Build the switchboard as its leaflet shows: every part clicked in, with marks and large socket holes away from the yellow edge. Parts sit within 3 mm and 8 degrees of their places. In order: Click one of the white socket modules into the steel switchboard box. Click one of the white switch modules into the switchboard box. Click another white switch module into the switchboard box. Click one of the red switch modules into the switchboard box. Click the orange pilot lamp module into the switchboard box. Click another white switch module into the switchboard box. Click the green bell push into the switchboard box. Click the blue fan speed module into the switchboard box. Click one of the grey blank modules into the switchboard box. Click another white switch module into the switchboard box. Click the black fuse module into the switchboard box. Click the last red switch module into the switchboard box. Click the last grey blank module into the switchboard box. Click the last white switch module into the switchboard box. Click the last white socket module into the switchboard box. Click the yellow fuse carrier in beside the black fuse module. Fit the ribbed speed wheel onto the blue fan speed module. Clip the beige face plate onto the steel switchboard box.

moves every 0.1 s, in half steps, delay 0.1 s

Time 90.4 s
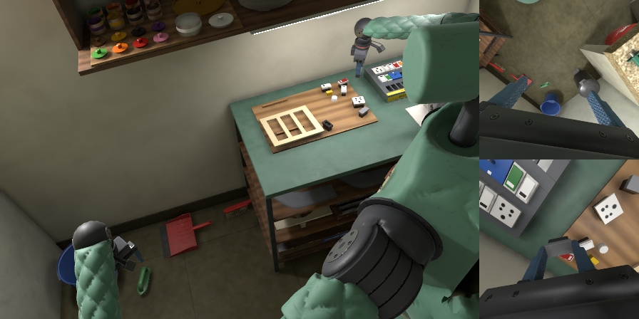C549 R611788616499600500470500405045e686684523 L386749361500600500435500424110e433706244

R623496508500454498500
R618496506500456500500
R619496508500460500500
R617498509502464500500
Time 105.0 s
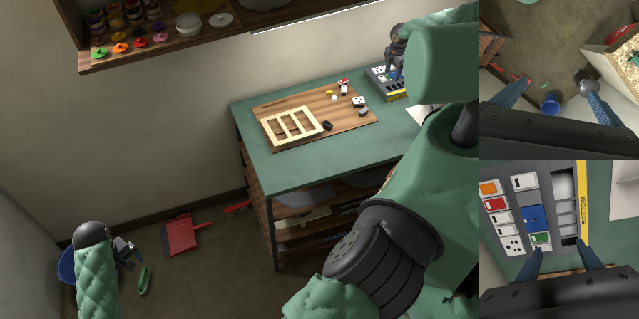C549 R632791599500600501536501407062e698665517 L386749361500600500435500424110e433706244

R396496427500490500500
R401496429498490500500
R396498425498490502500
R403498429500490502500
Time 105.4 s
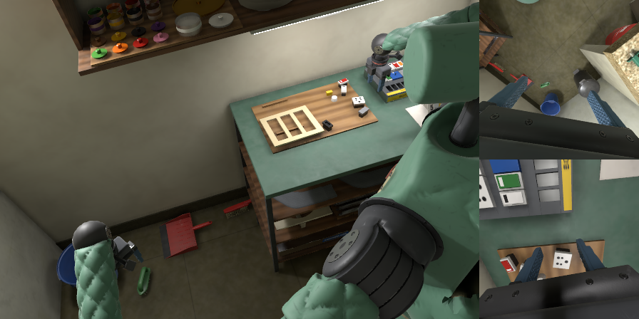C549 R612791585500600501542501409062e696670518 L386749361500600500435500424110e433706244

R398496427500490500500e473554513
R401496429500490500500e467556516
R399496429500490500500
R398498425500490500500
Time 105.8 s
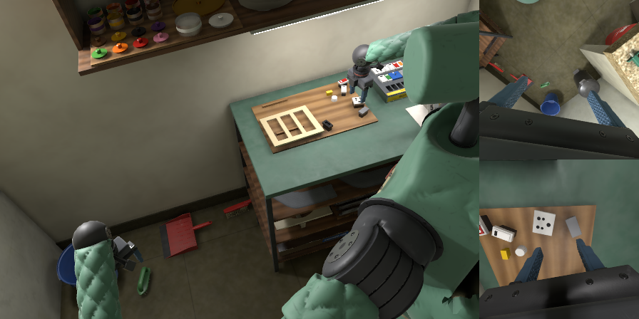C549 R590791570500600501549501413062e691680521 L386749361500600500435500424110e433706244

R398498427500492500500
R407502432500492500500
R417506442
R436512453498496500500
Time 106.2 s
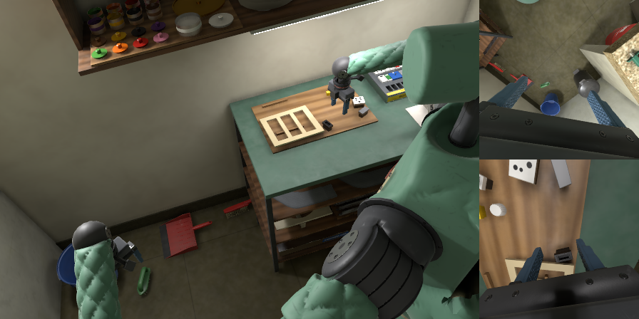C549 R566792553500600501554501416062e682695523 L386750361500600500435500424110e433706244

R463518472498496500500
R487518489
R500512496
hold
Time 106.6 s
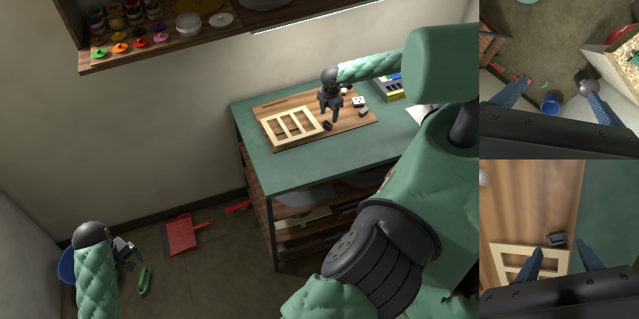C549 R560796550500600500556500417062e678700523 L386750361500600500435500424110e433706244

hold
hold
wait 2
R502498500
R504498500
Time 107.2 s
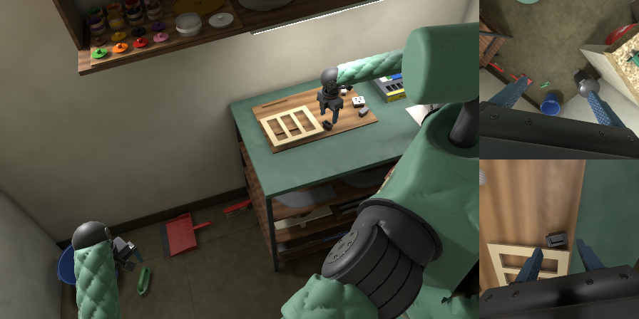C549 R560796550500600500556500417062e678700523 L386750361500600500435500424110e433706244

hold
hold
hold
R498504500
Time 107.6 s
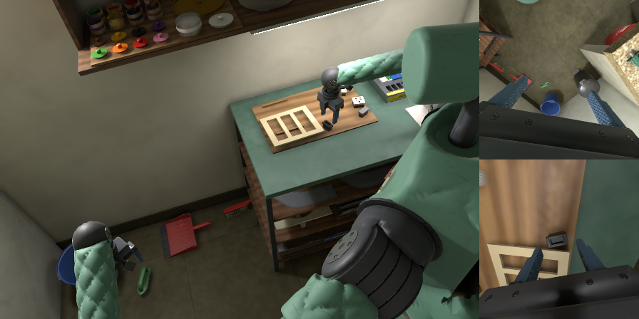C549 R561796550500600500556500417062e678700523 L386749361500600500435500424110e433706244

R496510502
R498518502
R498526502500498502500
R500532500
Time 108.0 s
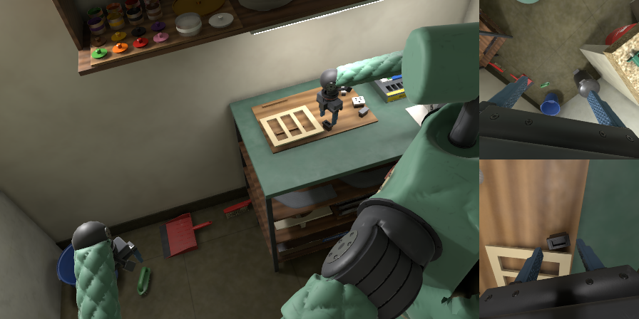C549 R560801551499600500556500417062e676703523 L386750361500600500435500424110e433706244

R502534498
R502524498
R500510500502500500460
R500500500502500500460
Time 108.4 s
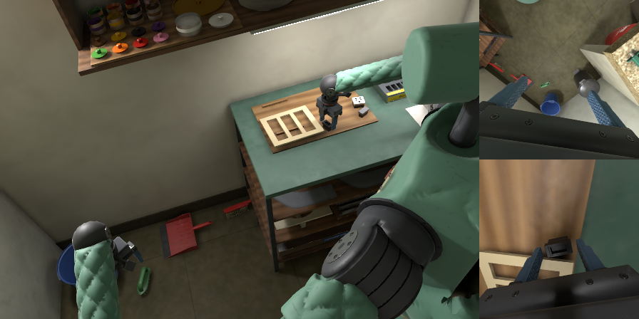C549 R560807551499600500556501417056e675706522 L386749361500600500435500424110e433706244

R502496498500500500460
R502496498500500500490
R500494498500500500490
R500482498500500500490
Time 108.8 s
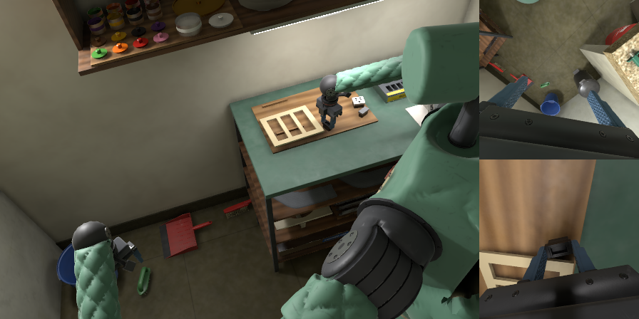C549 R560806550500600500557500418045e675706523 L386749361500600500435500424110e433706244

R504462500
R514434505500502500500
R529414515500504500500
R558428531500508500500
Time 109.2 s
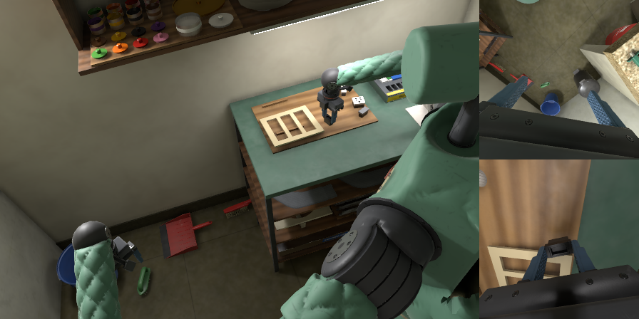C549 R564791553500600501555501416045e680697523 L386750361500600500435500424110e433706244

R586454550500510500500
R601478557498510500500
R605490563500512502500
R605498561500514500500
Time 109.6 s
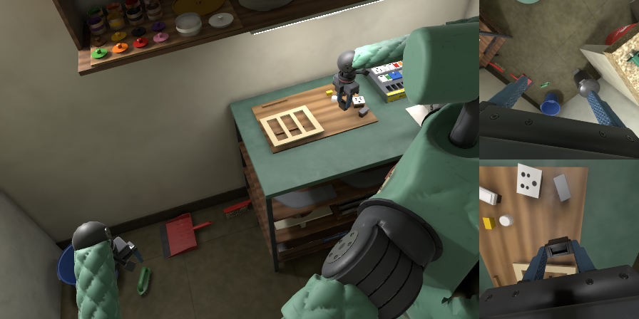C549 R583788565499600500548501412045e691681520 L386749361500600500435500424110e433706244

R605498561500514500500
R603496559500514500500
R603496559502514500500
R603496557502512500500
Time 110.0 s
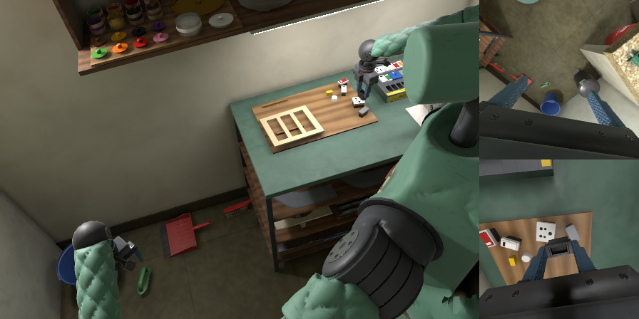C549 R609788581499600501537501407045e697667518 L386749361500600500435500424110e433706244

R605496559500512500500
R601498559500512500500
R599500557500512498500
R582508546500510498500
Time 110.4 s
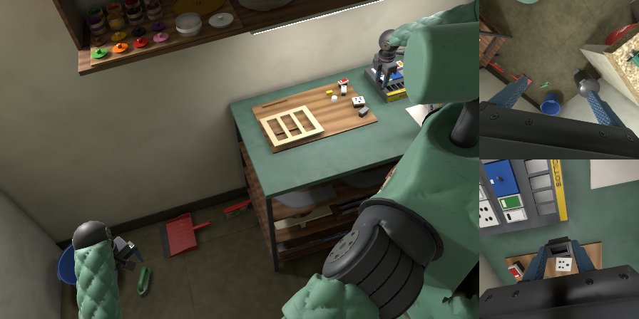C549 R631789594499600500529500404045e699660516 L386749361500600500435500424110e433706244

R564512537502506500500
R539516520
R514518505502502500500
R502510496
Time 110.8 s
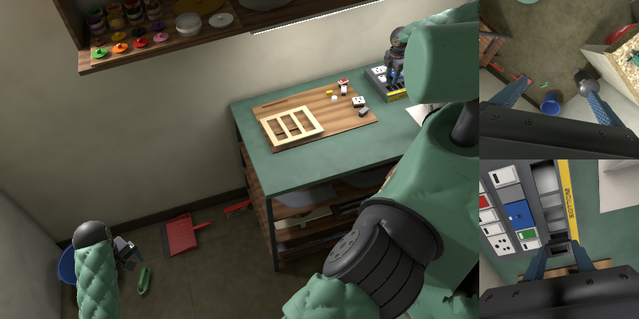C549 R638793598499600501526501404045e699662516 L386749361500600500435500424110e433706244

hold
hold
hold
hold
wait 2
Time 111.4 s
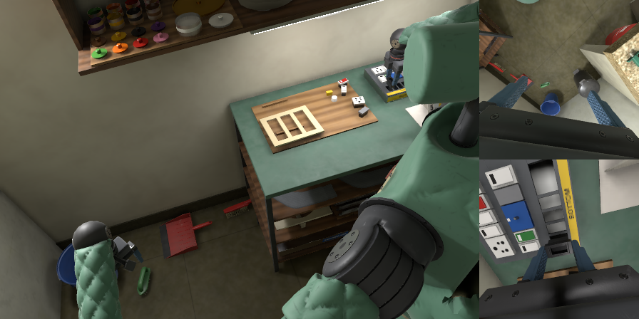C549 R638793598499600501526501403045e699662516 L386749361500600500435500424110e433706244

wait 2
R498504496
R498512496498500498500
R500518496
R500520498
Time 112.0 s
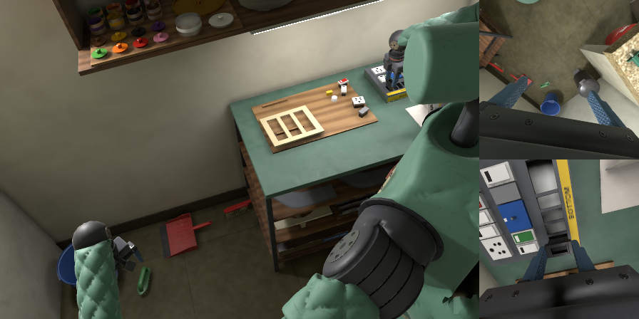C549 R638797598500600500526500403045e699665517 L386749361500600500435500424110e433706244

R502522498
R502524498
R500528496
R500528496
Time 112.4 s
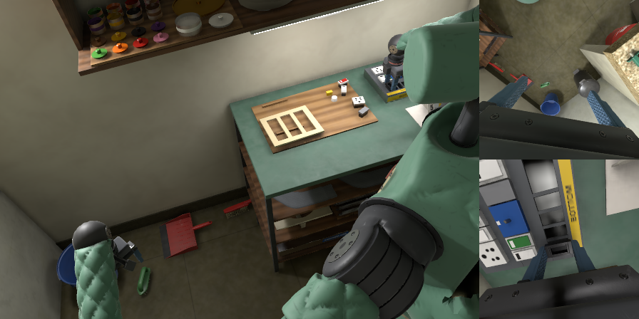C549 R638802598500600500526500403045e698669517 L386749361500600500435500424110e433706244

R500528496
R500522496
R500508496
R500498496
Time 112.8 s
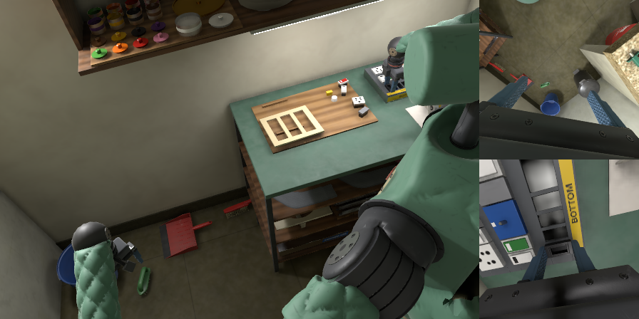C549 R638803598500600500526500404045e697671517 L386750361500600500435500424110e433706244

R500494496
hold
hold
hold
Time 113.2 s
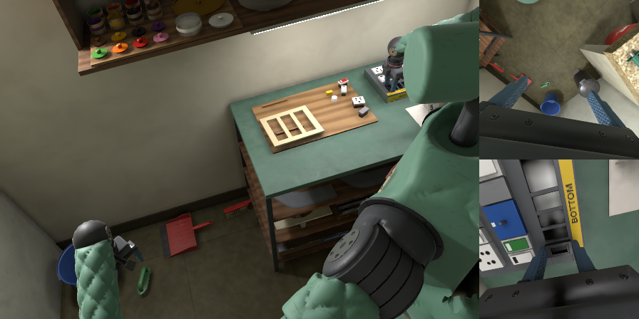C549 R638803598500600500526500404045e697670517 L386749361500600500435500424110e433706244

R500494496500500500510
hold
hold
R500494498
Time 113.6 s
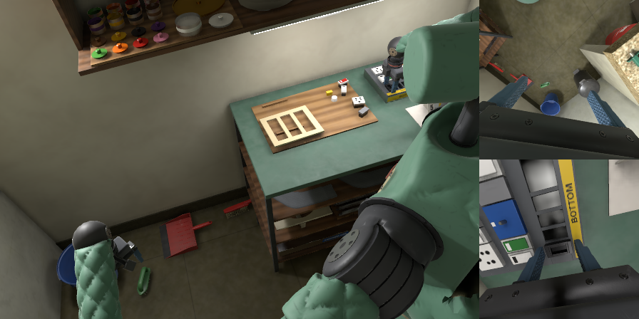C549 R638803598500600500526500404055e697670517 L386749361500600500435500424110e433706244

R500494498500500500507
R500480498
R496464500500502500500
R473448511500520500500
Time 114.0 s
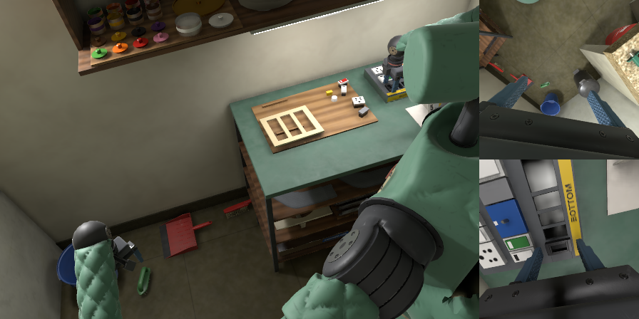C549 R637800598500600500526500403062e698668517 L386749361500600500435500424110e433706244

R441442525500540500500
R418460536500562500500
R402478545500580500500e451584524
R398492545500586500500
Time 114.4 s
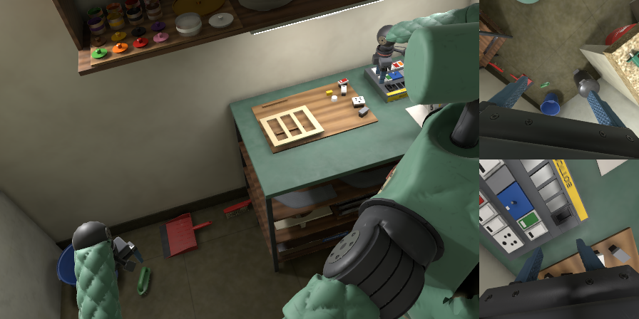C549 R621791606500600499482499402062e693677520 L386749361500600500435500424110e433706244

R396494547502590500500
R400500543500588500500
R404500541502582500500
R414504534502568500500
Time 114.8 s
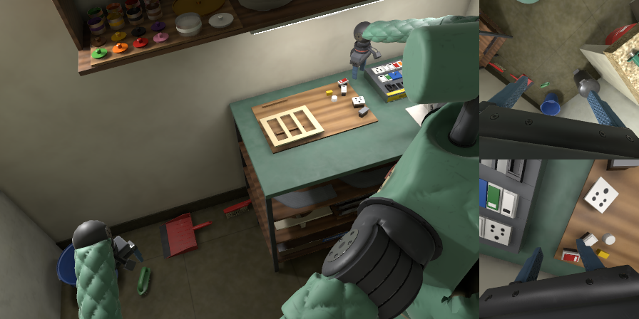C549 R598792616500600499425499434062e677695525 L386749361500600500435500424110e433706244

R433508527502550500500
R463516514502528500500
R488518503500510500500
R502510498500502500500
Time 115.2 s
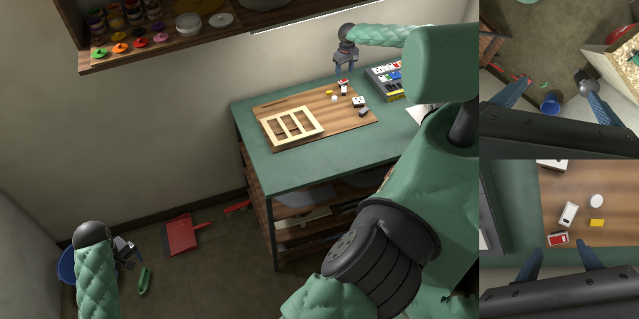C549 R589796621500600499411500454062e667703528 L386749361500600500435500424110e433706244

hold
hold
hold
R500518498502500500500
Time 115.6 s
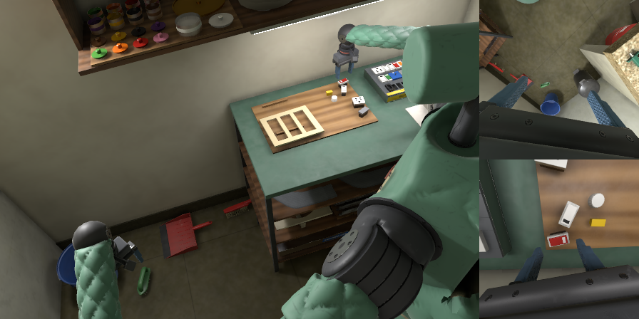C549 R589796621500600500411500454062e667703528 L386749361500600500435500424110e433706243

R502538500
R502544498502502500500
R502534500
R502520498e476514503
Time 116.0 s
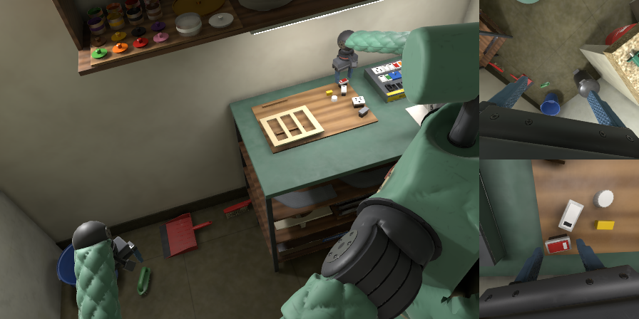C549 R589805621500600501411500455062e664707527 L386749361500600500435500424110e433706244

R500506496500498500460
R500496498500500500460
R500496496500500500460
R500496498502500500460
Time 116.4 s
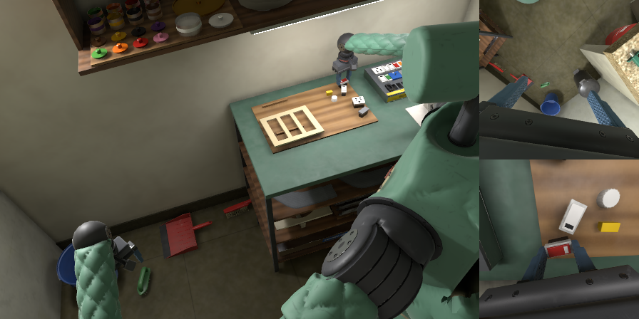C549 R589807621500600500411500455045e664707527 L386749361500600500435500424110e433706243

R502494498502500500490
R502478498500500500490
R504458496500502500490
R514428491500514500500
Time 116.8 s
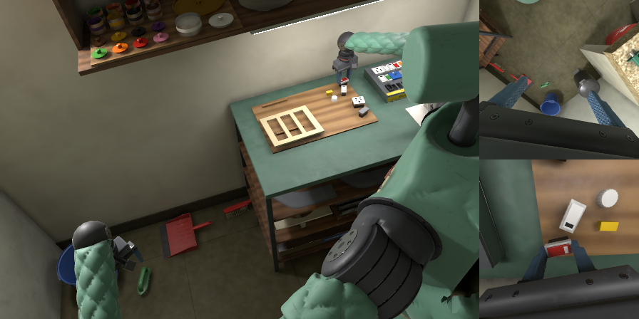C549 R589803621500600501410500455045e665705527 L386749361500600500435500424110e433706244

R533410484500532500500
R565426473500558502500
R592454462500582502500
R600478459498592502500
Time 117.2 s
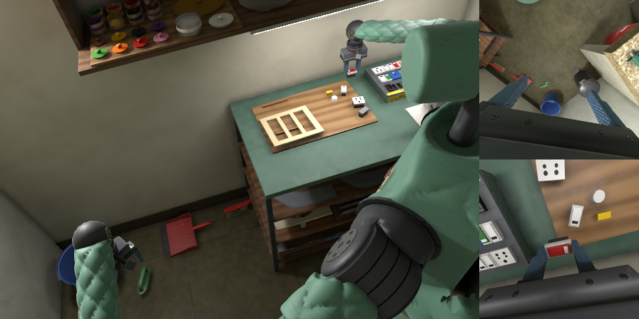C549 R605788615500600502400500504045e681691524 L386749361500600500435500424110e433705243

R596492461498592502500
R594496462498592502500
R592496462500592500500
R594498462500590500500
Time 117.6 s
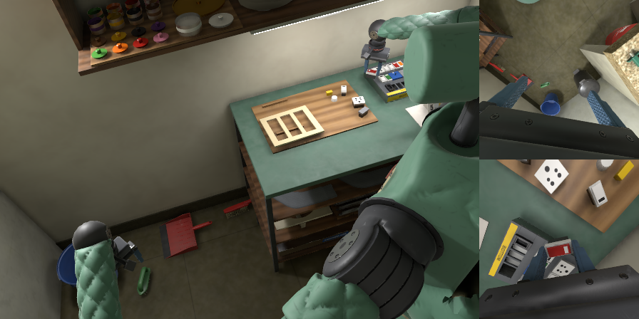C549 R623788608500600501421499562045e694675519 L386749361500600500435500424110e433706244

R596500459500586502500
R588504464500574502500
R575512468498560500500
R543518482498534500500
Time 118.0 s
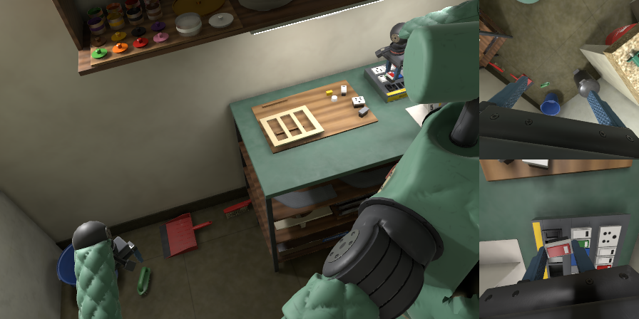C549 R643791600500600501471499596045e700659516 L386749361500600500435500424110e433706244

R516520493500514500500
R502512496
hold
hold
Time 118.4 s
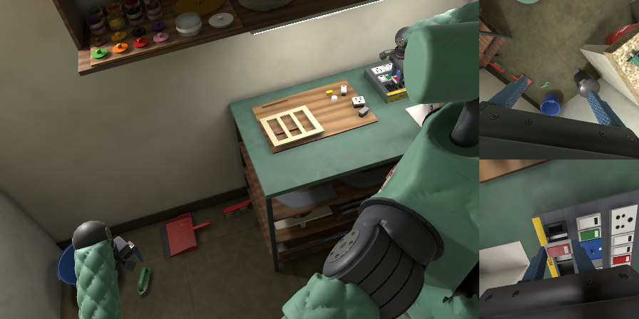C549 R644794600500600501473499596045e700660516 L386749361500600500435500424110e433706244

hold
hold
hold
R500506498
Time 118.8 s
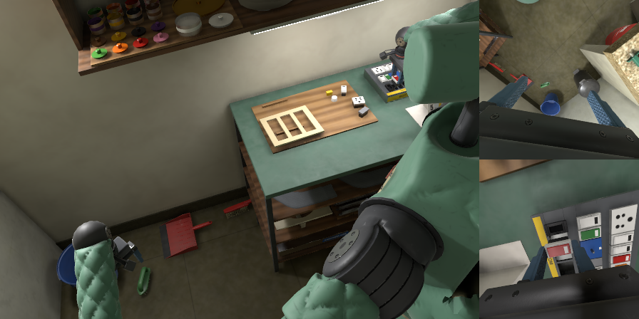C549 R644793600500600501473499596045e700660516 L386749361500600500435500424110e433706244

R500516498500502500500
R500520498
R500520496500500500500
R500520496
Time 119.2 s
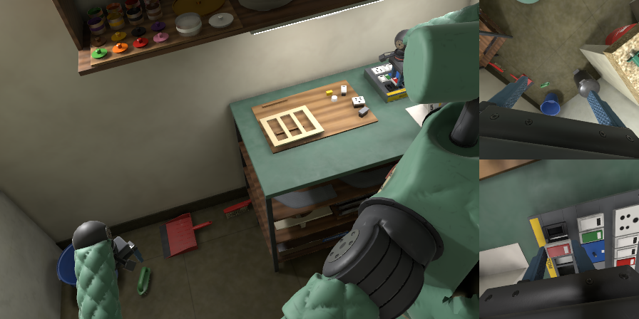C549 R644798600500600500474500597045e699664516 L386749361500600500435500424110e433706244

R502522496
R500528496
R500530498
R500528496
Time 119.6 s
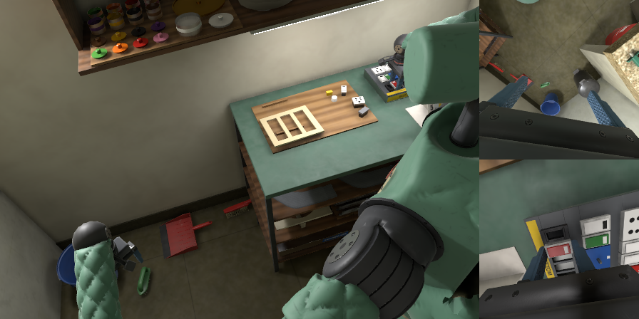C549 R644803600500600500474500597045e698669517 L386749361500600500435500424110e433706244

R500524496
R502510496
R502498496
R500496496
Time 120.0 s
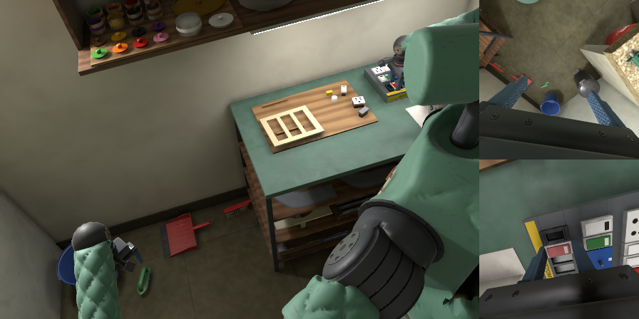C549 R644803600500600500474500597045e698669517 L386750361500600500435500424110e433706244

hold
hold
hold
R500496496500500500510
